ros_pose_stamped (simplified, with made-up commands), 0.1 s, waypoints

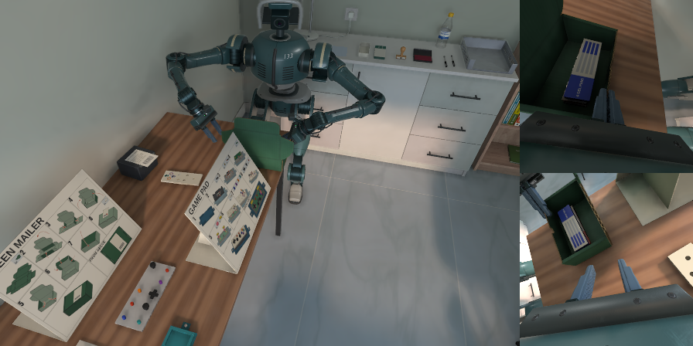R 547 -152 119, 7 57 -82, 96 -26 -9, 42. L 440 99 60, 0 -76 -65, -100 0 1, 2. Base. Camera 1690 354 1048, -71 -20 -68, -26 97 -1
right_pose: {position: {x: 0.5466, y: -0.1525, z: 0.1185}, orientation: {x: -0.765, y: -0.569, z: -0.208, w: 0.217}}
right_gripper: {position: 0.0417}
left_pose: {position: {x: 0.4399, y: 0.0990, z: 0.0602}, orientation: {x: 0.643, y: -0.640, z: 0.295, w: 0.300}}
left_gripper: {position: 0.0024}
base: {forward: 0.0000, left: 0.0000, turn_left: 0.000}

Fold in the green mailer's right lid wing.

right_pose: {position: {x: 0.5651, y: -0.1534, z: 0.1164}, orientation: {x: -0.740, y: -0.584, z: -0.233, w: 0.242}}
right_gripper: {position: 0.0409}
left_pose: {position: {x: 0.4399, y: 0.0990, z: 0.0582}, orientation: {x: 0.645, y: -0.639, z: 0.294, w: 0.299}}
left_gripper: {position: 0.0000}
base: {forward: 0.0001, left: 0.0002, turn_left: -0.001}
